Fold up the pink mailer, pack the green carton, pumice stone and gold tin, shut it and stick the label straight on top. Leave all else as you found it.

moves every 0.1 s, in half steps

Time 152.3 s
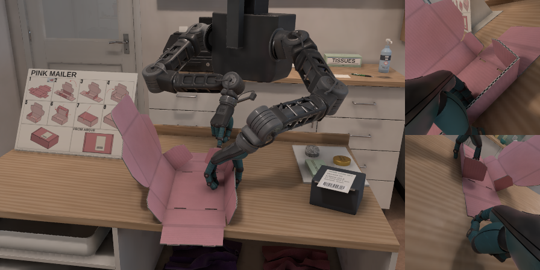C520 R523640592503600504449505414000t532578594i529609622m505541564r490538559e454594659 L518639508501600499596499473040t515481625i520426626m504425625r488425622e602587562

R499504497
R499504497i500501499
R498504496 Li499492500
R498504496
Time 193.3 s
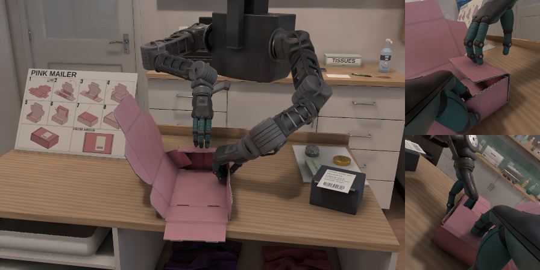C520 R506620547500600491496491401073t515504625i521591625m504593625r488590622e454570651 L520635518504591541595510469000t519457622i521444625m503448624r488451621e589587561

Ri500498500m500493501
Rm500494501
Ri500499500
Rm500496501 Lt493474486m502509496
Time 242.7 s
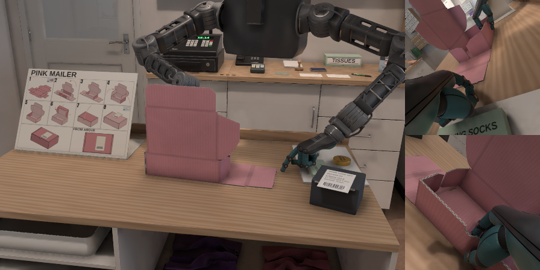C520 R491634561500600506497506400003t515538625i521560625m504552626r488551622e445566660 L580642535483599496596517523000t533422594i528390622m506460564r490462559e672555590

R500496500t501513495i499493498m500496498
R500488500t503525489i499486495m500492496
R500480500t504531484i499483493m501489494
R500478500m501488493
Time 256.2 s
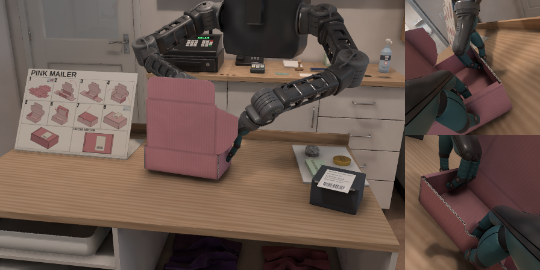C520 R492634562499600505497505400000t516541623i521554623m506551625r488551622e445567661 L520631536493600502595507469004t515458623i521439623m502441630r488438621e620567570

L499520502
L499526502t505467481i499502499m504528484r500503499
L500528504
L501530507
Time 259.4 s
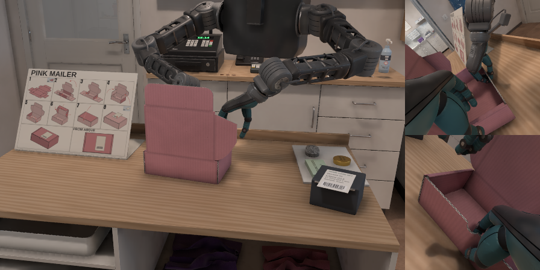C520 R492635562500600505497505400000t516542623i520556624m503551625r488551622e445567661 L525610536495600503595506471036t515479625i521428625m504428626r487428622e628558568

hold
Li500499500
Lt515493500i500490501m500496501r500499500
Lt540475493i502465496m499474503r499488501
Lt550455477i504442482m499449497r498468500
Lt535441461i505446474m500438484r496442486
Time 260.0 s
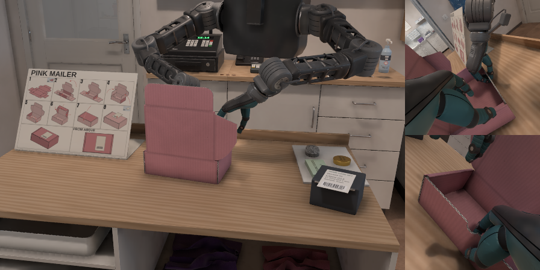C520 R492635562500600505497505400000t516542623i520556624m503551625r488551622e445567661 L525610536495600503595506471045t556455618i523391621m504399629r486412624e628558568

Lt500441456i503468478m501454480r496445477
Lt486461470i502487487r498466478
Lt490485489i501497496m500490491r500492493
Lt496499501i501503504m500503502
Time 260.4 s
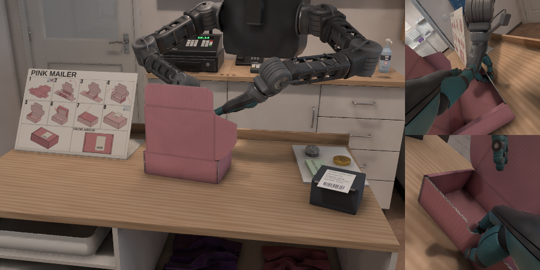C520 R492635562500600505497505400000t516542623i520556624m503551625r488551622e445567661 L525610536495600503595506471028t560399575i527359599m504354609r483359602e628558568

Lt496508511i501512511m500549519r501529517
Lt489515516i502524519m501597498r505579511
Lt480519515i502520514m501592456r507597470
Lt479513509i501519510m500551442r505566443
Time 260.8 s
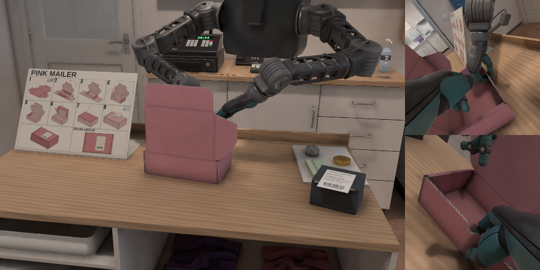C520 R492635562500600505497505400000t516542623i520556624m503551625r488551622e445567661 L525610536495600503595506471000t546413592i529380617m505449604r488442610e628558568

Lt487507502r502522452
Lt495503500
Lt499503500i500501501m500500494r500500493
L507502499m500499495r500498495
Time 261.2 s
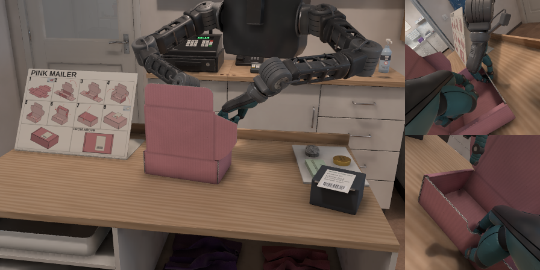C520 R492635562500600505497505400000t516542623i520556624m503551625r488551622e445567661 L525610536495600503595506471000t533419594i529390621m505461568r490464563e628558568

L536500477500492500500
L570496450500484500500
L590494434499480502500
L591496432499480502500
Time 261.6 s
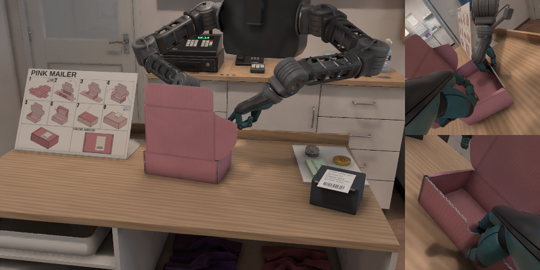C520 R492635562500600505497505400000t516542623i520556624m503551625r488551622e445567661 L536609527494600502598506479000t533421595i529390621m505460564r490462559e635557569

L587498432499478502500e543488509
L577498426500478500500e527486506
L548504412500480500500
L510514409499484502500
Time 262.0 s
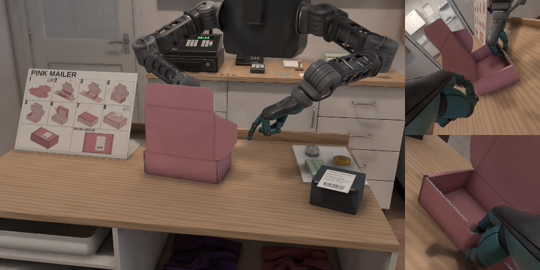C520 R492635562500600505497505400000t516542623i520556624m503551625r488551622e445567661 L551609511493600501600507494000t533422595i529390622m505460564r490462558e640555570

L460520433499488506500
L429522467499492511500
L423520498500496512500
L443516516500498509500
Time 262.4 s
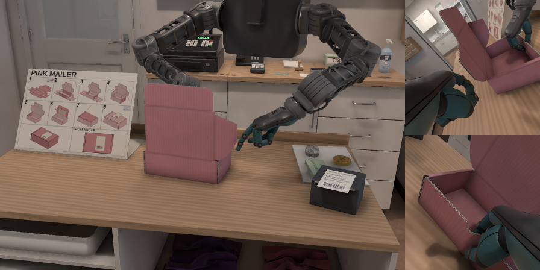C520 R492635562500600505497505400000t517542623i520556624m503551625r488551622e445567661 L540613502487599500599513500000t533422595i529390622m505460564r490462558e626559568

L476512535499500506500
L504512550499500502500e551502508
L512512560500496500500
L502512561500492500500
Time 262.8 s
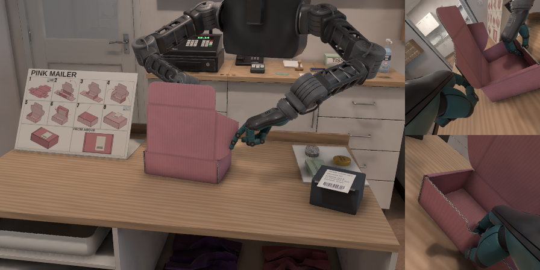C520 R492635562500600505497505400000t516542623i520556624m503551625r488551622e445567661 L537615510485599499599515501000t533422595i529390622m505460564r490462558e633560570

L488512562500486500500
L478512559500482500500
L468510556501480498500
L460510551503478499500
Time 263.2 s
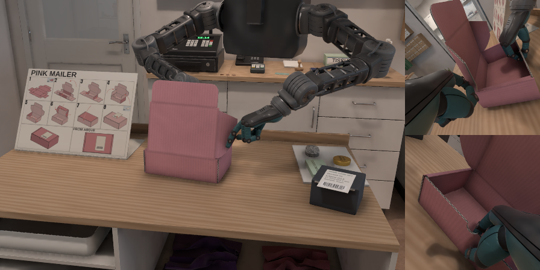C520 R492635562500600505497505400000t516542623i520556624m503551625r488551622e445567661 L534616521485599497598515514000t533422595i526393623m505460564r490462558e640559572

L454506540502476501500i504497498
L452504528500474500500i505497498
L453502514500474500500i504495498
L454504504499474502500i503494498
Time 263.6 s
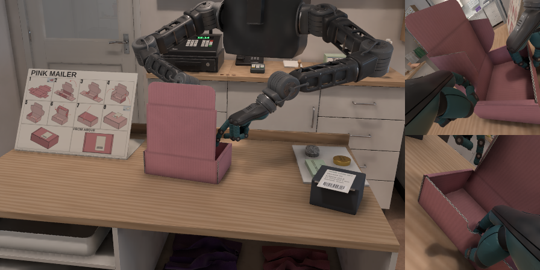C520 R492635562500600505497505400000t516542623i520556624m503551625r488551622e445567661 L525617526485599495594515531000t533422595i529394622m505460564r490462558e637559571

L463508493496478507500i502494498
L467512486494484510500
L476510477495490509500i501494498e480508498
L483506477497496505500i500494498e478500494
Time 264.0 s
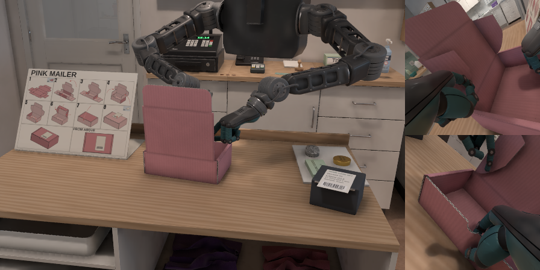C520 R492635562500600505497505400000t517543623i520556624m503551625r488551622e445567661 L518619524480598491589521541000t533422595i531391622m505460564r490462558e633561570

L492502482
L499500495500500500500i499495498
L514492520504504493500i498495498
L534486538505508487500i498495498
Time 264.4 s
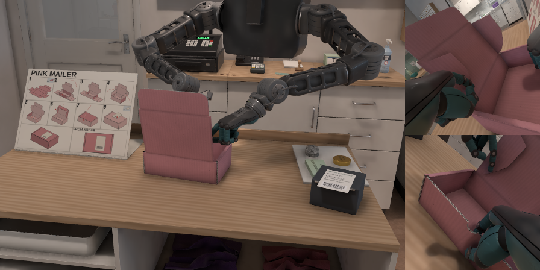C520 R492635562500600505497505400000t517543623i520556624m503551625r488551622e445567661 L518618523481598492589521540000t533422595i531389621m505460564r490462558e632560570

L557484533504514489500i497497499
L575490518504520493500
L576484516503522495500i498500500
L568478525502520492500i500503501
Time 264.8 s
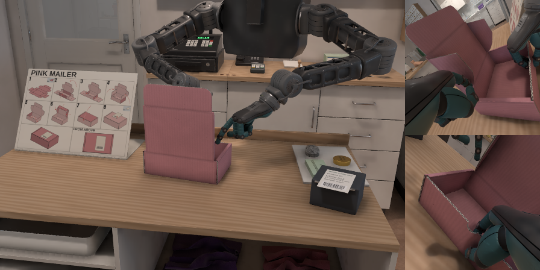C520 R492635562500600505497505400000t517543623i520556624m503551625r488551622e445567661 L531615527486599495594515530000t533422595i528386620m505460564r490462558e643556572

L560472532503516490500i501504501
L558474531503514490500i501503501
L550478526505512491500
L536484521504510493500
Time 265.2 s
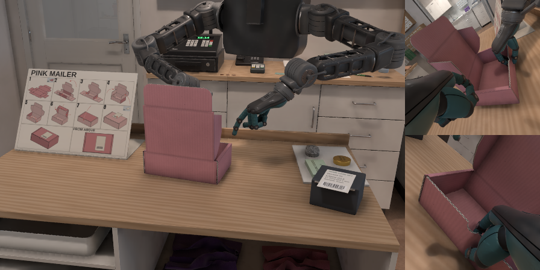C520 R492635562500600505497505400000t517543623i520556624m503551625r488551622e445567661 L542610533492600498598509520000t533422595i529390621m505460564r490462558e652552574

L518492513502506497500
hold
hold
L502502501
hold
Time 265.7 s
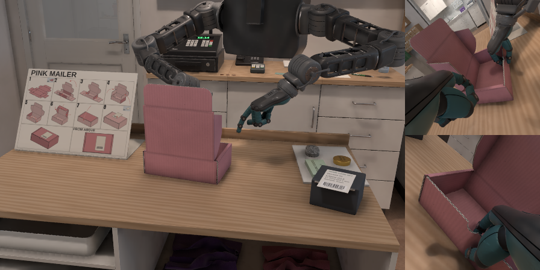C520 R492635562500600505497505400000t517543623i520556624m503551625r488551622e445567661 L544608534493600499598507518000t533422595i529390621m505460564r490462558e653552575

R501518507502500501500t501517493i500491497m501494497 L504502505501496498500
R501510503500500500500t501500500i500499500m500499500 L510504510501488498500
R500504500t500498500i500502500m500502500r500502500 L514504515501482498500
R500500500t500497500i500504500m500504500r500505500 L514504515501478498500e517488507
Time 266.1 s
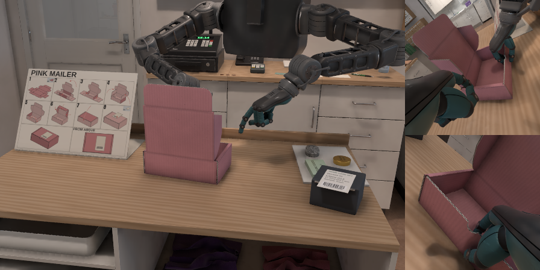C520 R492635562500600504497504400000t517540623i521558624m502553626r488552622e445567661 L546609536494600499596506526000t533422595i529390621m505460564r490462558e655551576

R500470500t499490500i500511500m500512500r501511500 L514504512502478497500
R500426500t498478500i500522500m500520499r500522501 L514504512502480497500
R493394505497500501500t499482501i500516501m501514499r500517500e474450506 L514506512501480498500
R485390514496500500500i500505501m501511500r499512499 L513506514501480498500
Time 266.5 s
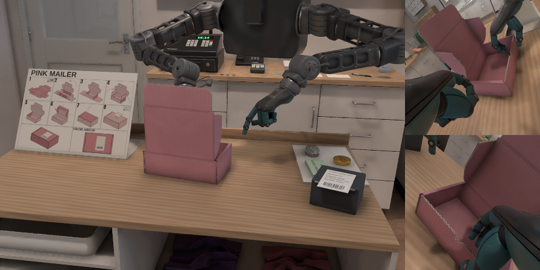C520 R491620562499600503497503400038t515521624i521577625m503571625r488572622e442562662 L549610539496600499592504540000t533422595i529390621m505460564r490462558e658549577

R468398528493500501500 L514506512500478496500
R455408543491502500500t500499500m501503500 L514506512500478496500
R442416552490502501500 L513504514501480498500
R438418557488502500500 L513504514501480498500
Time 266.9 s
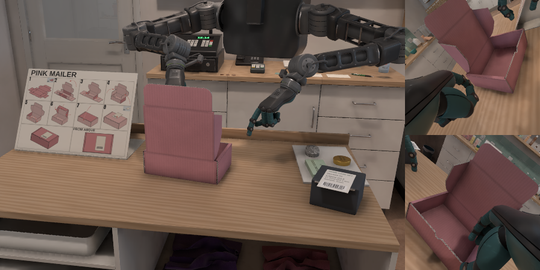C520 R481601570499600496496496400040t515519624i521574625m504575625r487575621e434554672 L552610541498600499585502553000t533422595i529390621m505460564r490462558e660549579

R438420557487502499500 L514504512501480498500
R438420557487502499500e467460590 L514506512502478497500
R446430550488502500500 L511504513502480497500
R457444540493502501500 L508502509501486498500
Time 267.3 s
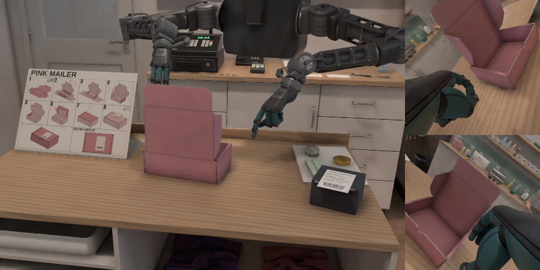C520 R469586581499599487495487401040t515519624i521574625m504575625r487575621e427546690 L554611544500600500576500565000t533422595i529390621m505460564r490462558e662550580

R473466524496502500500 L507502504500492500500
R487484511
hold
L500500500
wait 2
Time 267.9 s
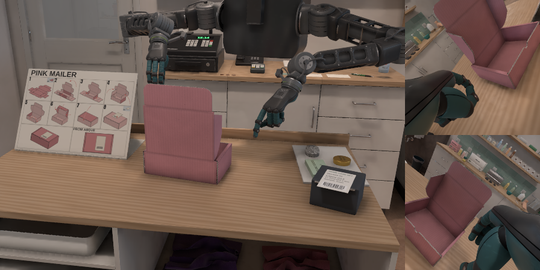C520 R467583583499599486494486401040t515519624i521574625m504575625r487575621e426545696 L555611544500600500575500566000t533422595i529390621m505460564r490462558e662550580

hold
L498498499
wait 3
Lt499502502m500500501
Lt498516516i498501501m500502512r500502505
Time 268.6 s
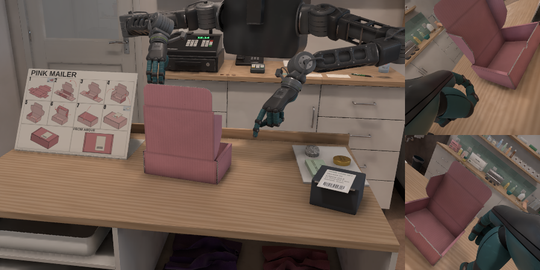C520 R467583583499599486494486401040t515519624i521574625m504575625r487575621e426545696 L555611544500600500575500566000t533422595i529390621m505460564r490462558e662550580

Lt494543529i495502502m500490541r500502528
Lt489568527i493505503m499459556r499480555
Lt486566513i495504502m499436544r498444555
Lt488548499i497502501m499447518r498432531
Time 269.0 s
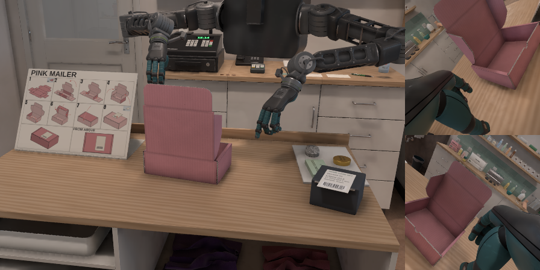C520 R467583583499599486494486401040t515519624i521574625m504575625r487575621e426545696 L555611544500600500575500566064t522487627i522394624m505423623r489442616e662550580

Lt493526495m499473502
Lm500490499r499480498
Lt499504499r500493498
Lr500497499
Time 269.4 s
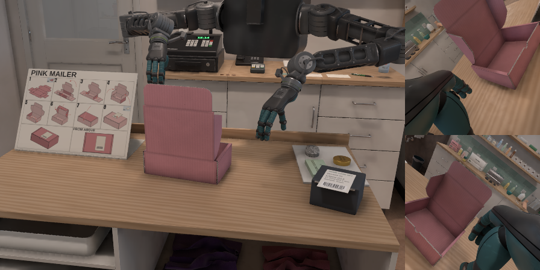C520 R467583583499599486494486401040t515519624i521574625m504575625r487575621e426545696 L555611544500600500575500566096t515512623i521394624m504395625r487395622e662550580

hold
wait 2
L515508497501514498500t500490501i500505501m500506500r500506500
L531518495501530498500i500512501m500513500r500512500
L542522492500538500500t500492501i500507501m500512500r500512500
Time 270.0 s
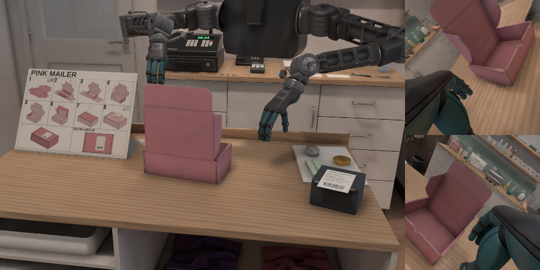C520 R467583583499599486494486401040t515519624i521574625m504575625r487575621e426545696 L557612544500600500579499562094t515506624i521398625m504398625r488397622e664549582

L542522494500538500500t500495500i500505500m500505500r500505500
L540520495500538500500t500495500i500501500r500503500
L540520495500538500500t500489501i500506501m500502500r500501500
L541520493500538500500t500497500i500501500m500502500
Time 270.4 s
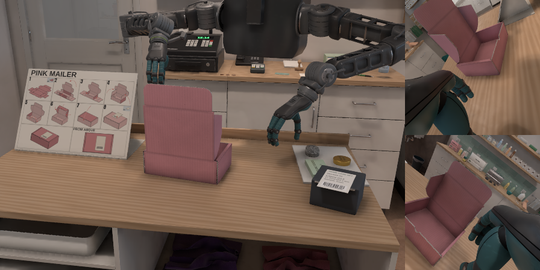C520 R467583583499599486494486401040t515519624i521574625m504575625r487575621e426545696 L566617542501600500593499535075t515497624i521406626m504406625r488407622e669547585

L542522492500538500500t500502500i500501500
L546522492502540501500
L554524490502538501500
L570526482500532500500
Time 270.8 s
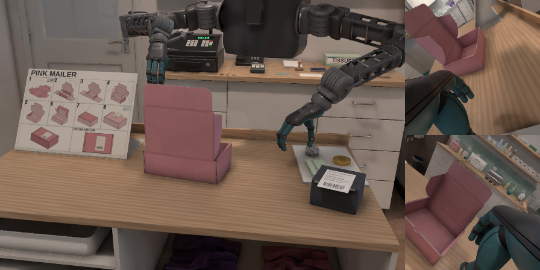C520 R467583583499599486494486401040t515519624i521574625m504575625r487575621e426545696 L574621541500600500599500513075t515498624i521407626m504408625r488407622e672547587

L580528477500524500500
L576524476500514500500
L559516481500506500500
L532508488
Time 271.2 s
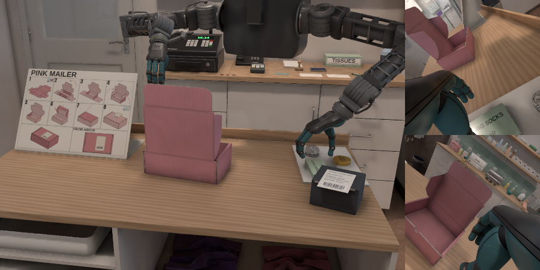C520 R467583583499599486494486401040t515519624i521574625m504575625r487575621e426545696 L589626536500600500600500499076t515498624i521407626m504408625r488407622e675546590

L512504495
hold
hold
L500520500
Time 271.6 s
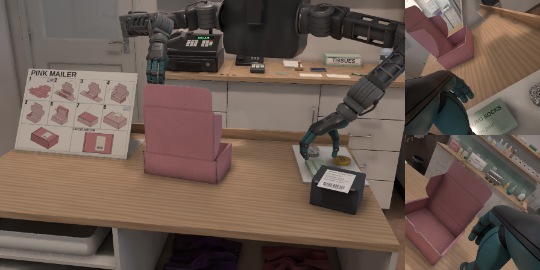C520 R467583583499599486494486401040t515519624i521574625m504575625r487575621e426545696 L592627535500600500600500498076t515498624i521407626m504408625r488407622e675546591

L500538500e492506493
L501546503e491510492
L500538500e491508492
L500528500
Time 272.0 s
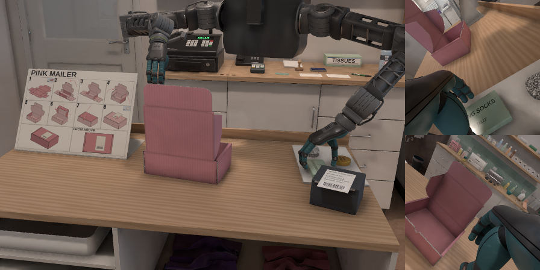C520 R467583583499599486494486401040t515519624i521574625m504575625r487575621e426545696 L592635536500600500600500498076t515498624i521407626m504408625r488407622e673548589

L498516499
L500508500
hold
hold
hold
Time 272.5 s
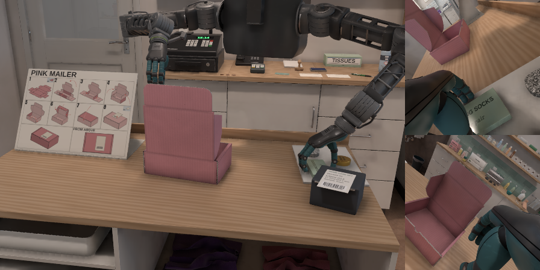C520 R467583583499599486494486401040t515519624i521574625m504575625r487575621e426545696 L592637536500600500600500498076t515498624i521407626m504408625r488407622e673549589

Lt500488500i500510500m500512500r500512500
hold
Lt500489500i500510500m500512500r500512500
Lt500490500i500510500m500512500r500512500
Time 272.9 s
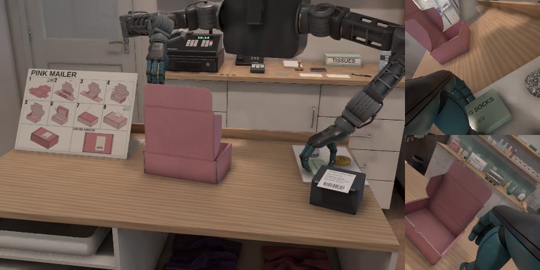C520 R467583583499599486494486401040t515519624i521574625m504575625r487575621e426545696 L592637536500600500600500498055t515489625i521418626m504419626r488419622e673549589

Lt500502500i500511500m500499500r500499500
Lt500493499i500501499m500500499r500501500
Lt500482498i500502499m500501499r500501499
Lt501474497i500507499m500506499r500503499
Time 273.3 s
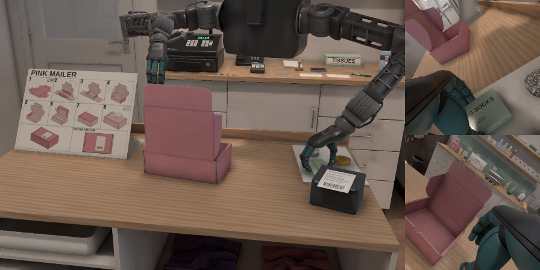C520 R467583583499599486494486401040t515519624i521574625m504575625r487575621e426545696 L592637536500600500600500498054t516488624i521419625m504419625r487420622e673549589

Lt500478497i500510499
Lt500478496i500513498m500510498
Li500514498
hold
Li500512499m500508499
L498492499
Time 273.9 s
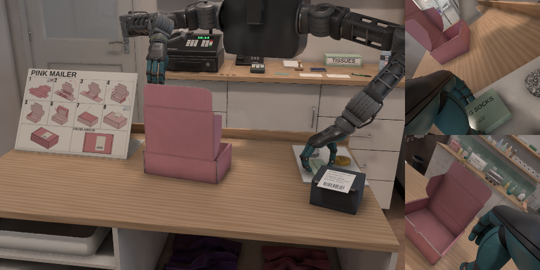C520 R467583583499599486494486401040t515519624i521574625m504575625r487575621e426545696 L592637536500600500600500498052t516487624i521420625m504420625r487420621e673549589

L491460504
L477426508
L448426519
L418450527500498500500
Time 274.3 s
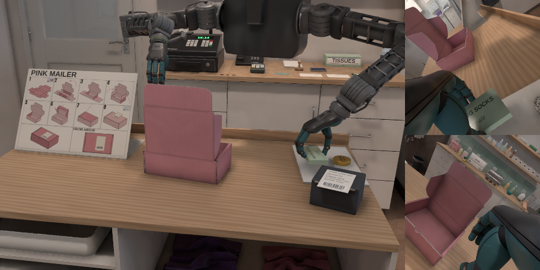C520 R467583583499599486494486401040t515519624i521574625m504575625r487575621e426545696 L585625538501600500600499498052t516487624i521420626m504420625r487420621e674546589

L400470535500488500500
L400476535500478500500t499478496
L413480531500468500500
L423480525500464500500
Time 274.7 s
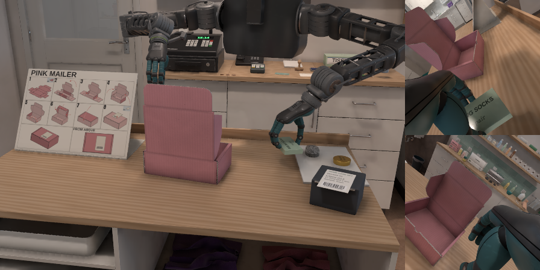C520 R467583583499599486494486401040t515519624i521574625m504575625r487575621e426545696 L566620545501600500599499515052t516487624i521420626m504420625r487420621e668548585

L434484522500460500500e475500479
L437486522500460500500
L440484521499460502500
L440484521499460502500
